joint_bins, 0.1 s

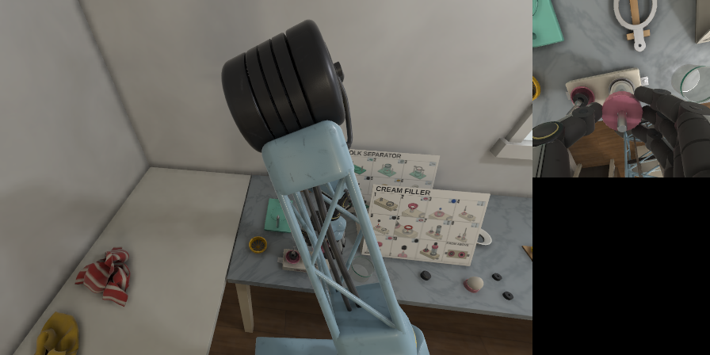R joints -45 34 -49 135 52 33 63, 502 23 965, -1 1 -100, -34 -94 0, 53, tips 0 -38 176, 30 26 177, 0 38 179, -30 27 176. Torso joints 580. Base. Camera 23 207 1737, 73 2 -68, 3 -100 0

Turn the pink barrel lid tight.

121 133 119 128 135 134 158 64 128 128 128 128 128 128 128 128 128 128 128 128 128 128 128 128
